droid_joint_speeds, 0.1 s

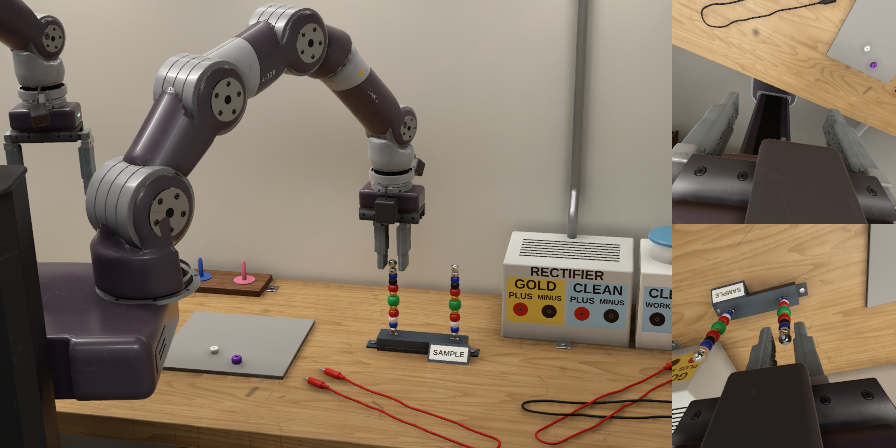R joints 41 43 19 72 0 45 155, 425 -508 154, 0 0 -100, 29 96 0, 23. L joints -33 2 25 99 0 54 33, 350 -4 316, 0 0 -100, 0 -100 0, 94. Torso joints 821. Base. Camera -1230 -461 823, 94 2 -34, 1 -100 -3

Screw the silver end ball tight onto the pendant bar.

[-0.02, -0.02, 0.00, 0.01, 0.00, 0.02, -0.37, 0.71, 0.00, 0.00, 0.00, 0.00, 0.00, 0.00, 0.00, 0.00, 0.000, 0.000, 0.000, 0.00]
